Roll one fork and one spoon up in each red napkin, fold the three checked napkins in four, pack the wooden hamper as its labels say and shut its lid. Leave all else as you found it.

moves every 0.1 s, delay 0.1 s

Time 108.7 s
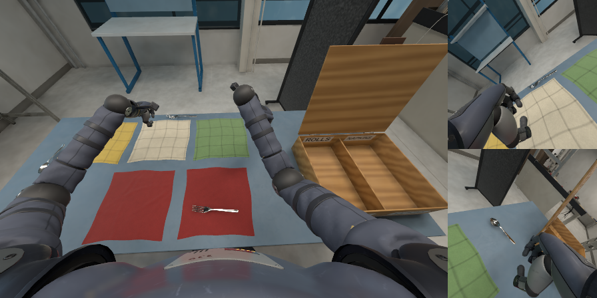C555 R544623372500600500591500542010t517529607i518565608m506543574r490540566l479539559e553608292 L422623380499599510507510401010t517471606i518435608m506457574r490460566l479461559e391594275 E500554

B551499478
B542499483
B530499489
B516500495
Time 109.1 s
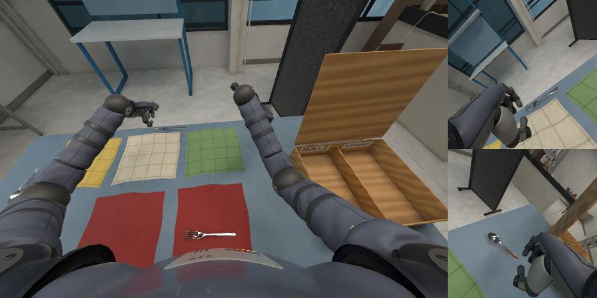C555 R544623371500600500591500542010t517529607i518565608m506543574r490540566l479539559e553608293 L421623380499600510507510401010t517471606i518435608m506457574r490460566l479461559e391594276 E500554

R499497496
hold
hold
hold
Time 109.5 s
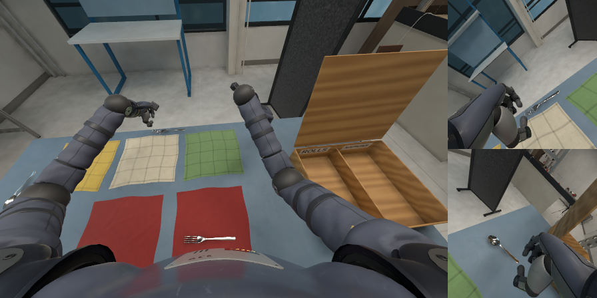C554 R544622372500600500591500542010t517529607i518565608m506543574r490540566l479539559e554608296 L422622381499599510507510401010t517471606i518435608m506457574r490460566l479461559e392594280 E500554

hold
R500502501 L500502501
R500505499e500506500 L500505499e500506500
R500513498e500515500 L500513498e500515500
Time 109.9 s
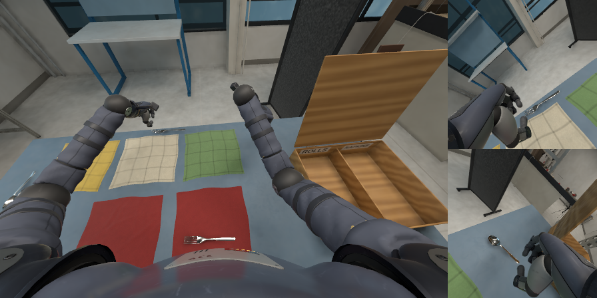C555 R544623372500600500591500542010t517529607i518565608m506543574r490540566l479539559e554608295 L421623380499599510507510401010t517471606i518435608m506457574r490460566l479461559e391594279 E500554

R500522500e500521500 L500522500e500521500
R500527501e500523499 L500527501e501523499
R500526501e500522498 L500526501e501522499
R500521499e500521499 L500521500e500521500
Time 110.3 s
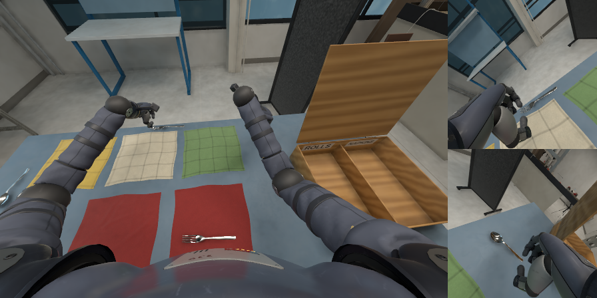C555 R544624372500600500591500542010t517529607i518565608m506543574r490540566l479539559e554607294 L421624380499600510507510401010t517471606i518435608m506457574r490460566l479461559e391593279 E500554

R500518499e500520501 L500518499e500520500
R500514500e500519502 L500514499e499519501
Re500511502 Le499511501
R500501500
